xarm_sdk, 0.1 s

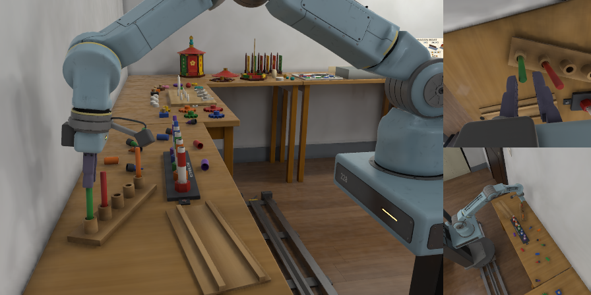R 716 72 112, 13 6 -99, 2 -100 -6, 21. Base. Camera 589 703 361, -15 -94 -30, -99 16 0
arm.set_servo_cartesian([716.1, 72.1, 111.6, -176.5, -7.6, 0.5])
arm.set_gripper_position(244)
base.move(0.0, 0.0, 0.0)

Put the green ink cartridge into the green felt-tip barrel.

arm.set_servo_cartesian([716.8, 70.7, 105.5, -175.6, -8.3, 0.4])
arm.set_gripper_position(0)
base.move(0.1, 0.0, 0.0)
